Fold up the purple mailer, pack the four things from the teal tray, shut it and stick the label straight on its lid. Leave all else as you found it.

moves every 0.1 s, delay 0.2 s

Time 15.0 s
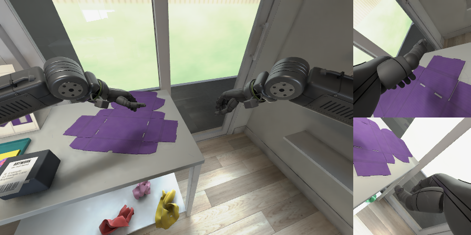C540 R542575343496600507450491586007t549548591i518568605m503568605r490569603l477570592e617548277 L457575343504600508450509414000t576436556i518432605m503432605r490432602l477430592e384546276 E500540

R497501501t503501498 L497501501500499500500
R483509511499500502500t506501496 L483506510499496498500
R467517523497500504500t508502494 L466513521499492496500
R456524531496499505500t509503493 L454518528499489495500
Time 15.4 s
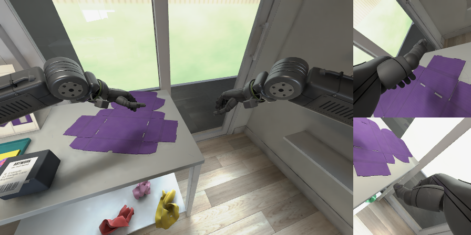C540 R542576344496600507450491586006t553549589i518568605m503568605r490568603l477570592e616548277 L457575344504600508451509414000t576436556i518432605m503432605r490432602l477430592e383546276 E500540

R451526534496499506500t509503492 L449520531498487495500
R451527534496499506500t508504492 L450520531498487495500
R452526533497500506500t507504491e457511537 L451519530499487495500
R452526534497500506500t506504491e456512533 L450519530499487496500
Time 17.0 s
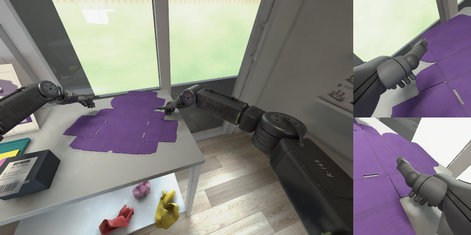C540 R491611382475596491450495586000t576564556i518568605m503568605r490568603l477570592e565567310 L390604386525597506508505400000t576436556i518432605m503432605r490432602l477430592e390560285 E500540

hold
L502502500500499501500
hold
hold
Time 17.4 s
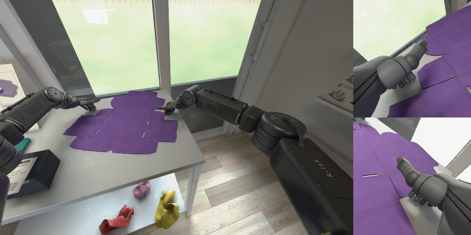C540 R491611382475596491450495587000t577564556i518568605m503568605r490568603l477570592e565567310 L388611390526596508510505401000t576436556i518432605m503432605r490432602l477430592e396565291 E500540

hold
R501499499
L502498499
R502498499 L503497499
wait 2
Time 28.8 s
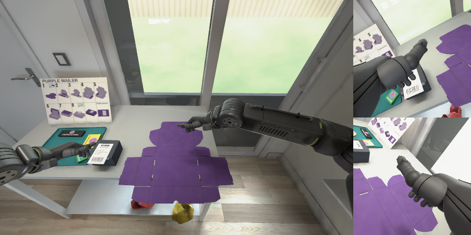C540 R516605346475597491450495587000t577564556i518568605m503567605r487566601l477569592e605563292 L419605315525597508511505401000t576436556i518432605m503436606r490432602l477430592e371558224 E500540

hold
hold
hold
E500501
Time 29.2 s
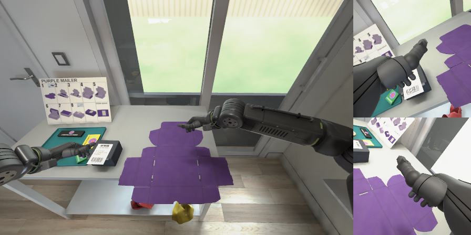C540 R516605346475596491450495587000t577564556i518568605m503567605r487566601l477569592e605563292 L420605315525597508511505401000t576436556i518432605m503436606r490432602l477430592e372558224 E500540

E500508
E500519
E500523
hold
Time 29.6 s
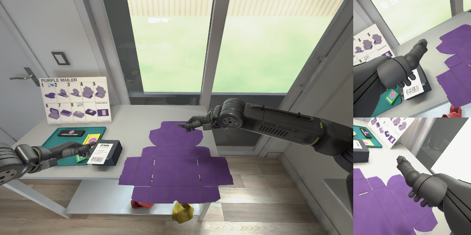C540 R516605346475596491450495587000t577564556i518568605m503567605r487566601l477569592e605563292 L419605315525597507511505401000t576436556i518432605m503436606r490432602l477430592e372558224 E500540

hold
hold
hold
hold
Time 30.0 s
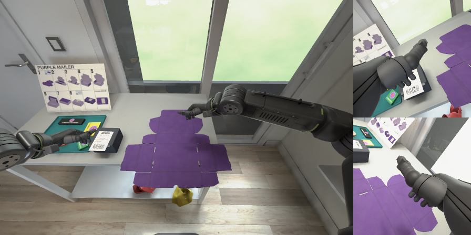C545 R516604346475596491450495587000t577564556i518568605m503567605r487566601l477569592e605561293 L420603316525597507511505401000t576436556i518432605m503436606r490432602l477430592e372556224 E500545

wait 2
Lt500499499i500498500l501500500
Lt496494501i501490500m500492501r500498500
Lt488487503i502472494m500471501r499487501l499495499
Lt476480505i504458484m500454493r498467495l496487496
Lt474481505i504462480m501451484r496455484l492474486
Lt483489503i503475482m501468484r497463481l491474483
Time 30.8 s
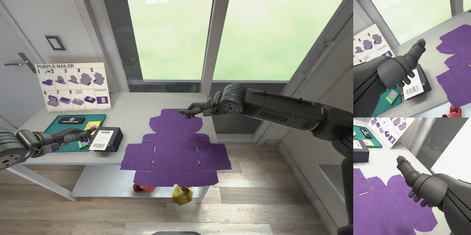C545 R516604346475596491450495587000t577564556i518568605m503567605r487566601l477569592e605561293 L420603316525597507511505401000t573431557i519421605m503426608r489428603l477429592e372556224 E500545

Lt490495502m501485489
Lt495499501i500495494m500493493r499492492
Lm500494493l499496496
R505502501499501502500 L507504497500503501500t497499501m500495495
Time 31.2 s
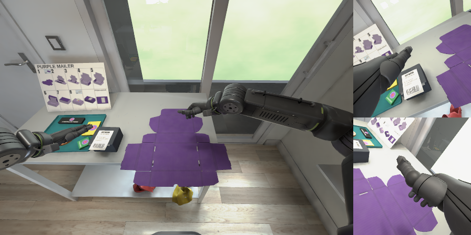C545 R516604346475596491450495587000t577564556i518568605m503567605r487566601l477569592e605561292 L420603316525597507511505401021t549413562i522382584m503377592r486382586l468401576e372556224 E500545

R516509505494505507500 L522516491500509503500t495498501r500499499
R526516510490508511500 L537528486501516506500t500499500
R533520513488510514500 L542531486501518506500t501500500i500500501
R530519512489509513500 L530522491500513504500t501500500
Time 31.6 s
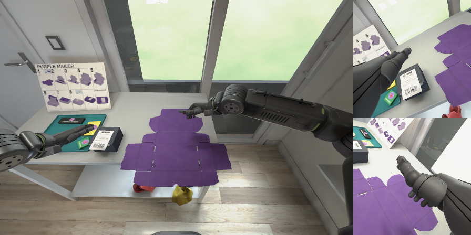C545 R518605347472596490452496587000t577564556i518568605m503567605r487566601l477569592e606562292 L422605315524597506507505400025t546413563i522380581m503371585r485379582l467397572e372556226 E500545

R520512507
R508505502497502504500
Lt498499500
Li500500499
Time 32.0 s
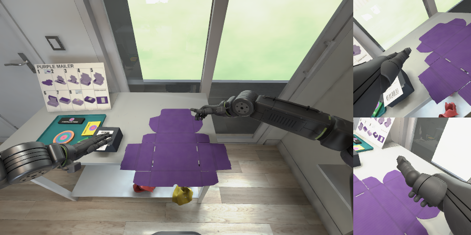C545 R527611351457588481461501592000t577564556i518568605m503567605r487566601l477569592e609567286 L432614311519598503490505401025t547413563i522380582m503371586r485378582l467397572e370557232 E500545

L500499499
R503501500500501501500 L504503498500502501500
R508504502497503503500 L507506498500504501500
R511506503496503504500 L507505498t501500500
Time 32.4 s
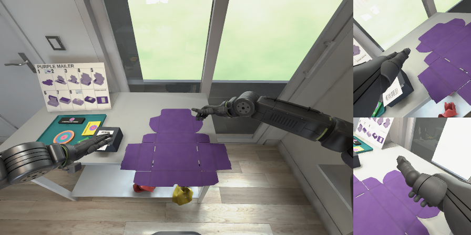C545 R528611351456588481462501592000t577564556i518568605m503567605r487566601l477569592e610567286 L433614311519598503490505401024t545412563i522380582m503371586r485378582l467397572e371557232 E500545

R508505503497502504500
R504502501499501502500 Li500500501
Lt498499500
hold
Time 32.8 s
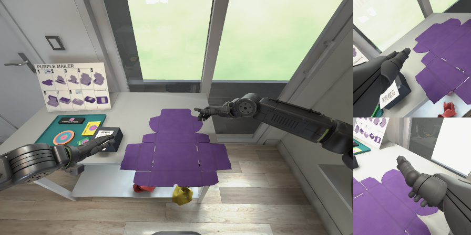C545 R530613352452585479464503593000t577564556i518568605m503567605r487566601l477569592e611568285 L434616311519598502486505401024t546412562i522380581m503371586r485378582l467397572e371557234 E500545

Lt499500500
Lt499500500
Lt501501500i500500499
Lt502501500
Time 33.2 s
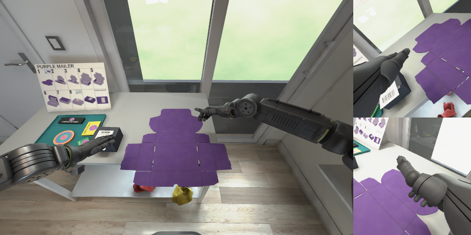C545 R530613352452585479464503593000t577564556i518568605m503567605r487566601l477569592e611568285 L434616311519598502486505401024t544412562i522380582m503371586r485378582l467397572e371557234 E500545

hold
hold
R503502500499501501500 L506505498500503501500t501500500
R505503501498502502500
R505503501 L505504498i500500501
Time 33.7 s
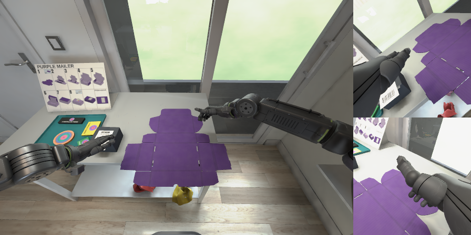C545 R530613352452585479464503593000t577564556i518568605m503567605r487566601l477569592e611568285 L434616311519598502486505401025t546413562i522380581m503371586r485378582l467397572e371557234 E500545

hold
R501500499500500501500
hold
hold
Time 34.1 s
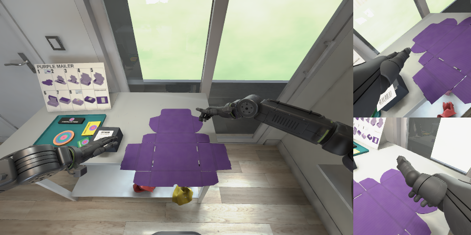C545 R531614353450584478466504594000t577564556i518568605m503567605r487566601l477569592e611569284 L436617310518598502483505402025t547413562i522380581m503371586r485378582l467397572e371558236 E500545

R504501501499501501500 L504503499501502500500i500500499
R506503502498502502500
R506503501
hold
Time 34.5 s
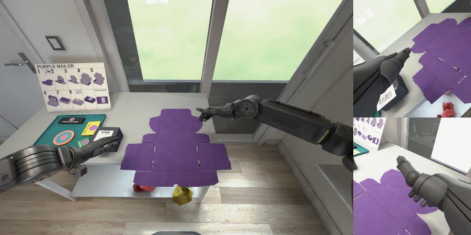C545 R532614353449583478466504594000t577564556i518568605m503567605r487566601l477569592e611569284 L436617310518598502483505402025t547413562i522380582m503371586r485378582l467397572e371558236 E500545

hold
R500499499 Li500500501
hold
R502501500499500501500 L502501498500501501500
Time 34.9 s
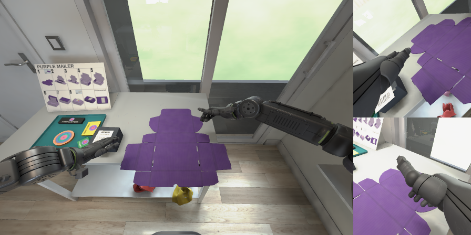C545 R533615354447582477467505594000t577564556i518568605m503567605r487566601l477569592e611570284 L437618310518598502482506402025t547413562i522380581m503371586r485378582l467397572e371558236 E500545

R511507504495503506500 L510509497501507503500
R522514508491507510500 L520519495502514505500
R530520512488509514500 L527526494502519507500i500500499
R533522513487510515500 L530528493503521507500
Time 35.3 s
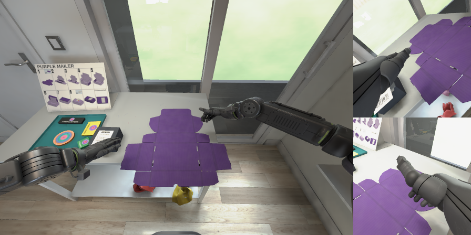C545 R535616355444579476469507595000t577564556i518568605m503567605r487566601l477569592e612571284 L439620310516599502477506403025t547413562i522380582m503371586r485378582l467397572e371558238 E500545

R533523513487510515500 L531528492503521507500
R533522512488511515500 L532529490503521507500
R531521512488511515500 L537531487502521507500
R527521512488510515500e489517505 L542533483501519507500e519524547
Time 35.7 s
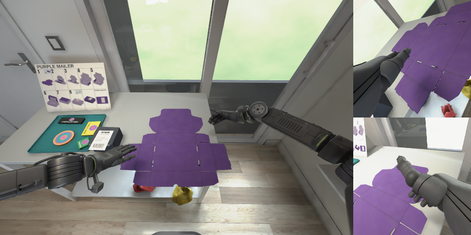C545 R546624359428563472478518596000t577564556i518568605m503567605r487566601l477569592e611577281 L449630308508600502453505412025t547413562i522380581m503371586r485378582l467397572e372562248 E500545

R521519513487510515500 L547532478500516506500i500500501e524528550
R514517514487511515500 L549531475499513506500
R506514515488511514500 L550530473498511505500
R500511515488511514500 L547530474498510504500
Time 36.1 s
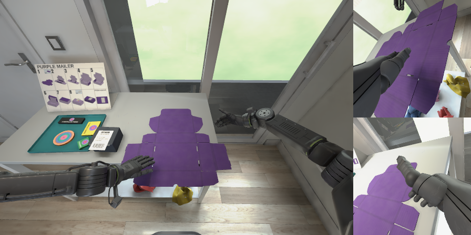C545 R554630364414544473486530594000t577564556i518568605m503567605r487566601l477569592e607584282 L463642302500600502434501425025t547413562i522379581m503371586r485378582l467397572e378571264 E500545

R496510515488511514500e475519511 L537530479498507503500
R494509515488511515500e473520511 L525528485
R493510515488511515500e470520511 L512521491
R492509516488511515500e468517513 L504514496
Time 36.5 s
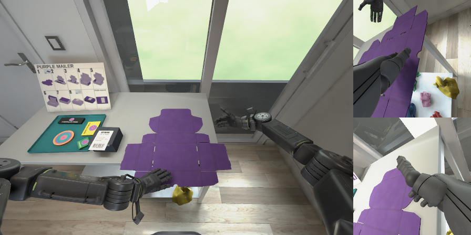C545 R554634370405524480491542590000t577564556i518568605m503567605r487566601l477569592e600590286 L478653294494600500426496432025t547413562i522380582m503371586r485378582l467397572e390584278 E500545

R492509516488511515500e465512515 L500509498
R492509514489511514500e466508516 L499507499
R494507509492508509500e475504512 L500506499
Re487501507 L500507499
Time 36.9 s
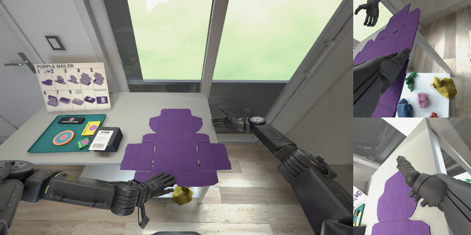C545 R552637377400503491494554584000t577564556i518568605m503567605r487566601l477569592e590596291 L481658292494600500426496433025t547413562i522380582m503370585r485378582l467397572e394589280 E500545

L500507499
R500499499500500500500 L500507499
L500507499
L500507499
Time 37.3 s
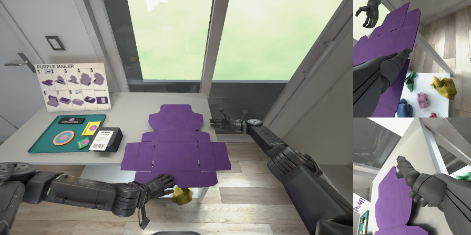C545 R551639379400497496495558582000t577564556i518568605m503567605r487566601l477569592e584597293 L481661292495600500426496433025t547413562i522380582m503370584r485378582l467397572e394591279 E500545

L500507499m501502502
R498498499 L500507499
R486499499499501503500
R472500500498503506500 Lm501503503
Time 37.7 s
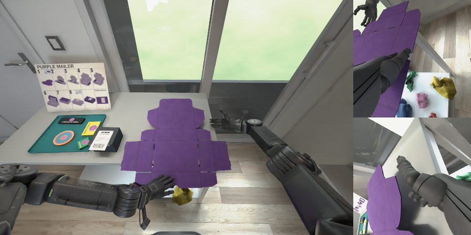C545 R551639379400497496495558582000t577564556i518568605m503567605r487566601l477569592e583597294 L481663292495600500426496433025t547413562i522380582m503370584r485378582l467397572e395592279 E500545

R461501500497503508500
R458502501496504508500
R458502501496504508500 Lm500502503
R461502501497504507500 Lm500502502
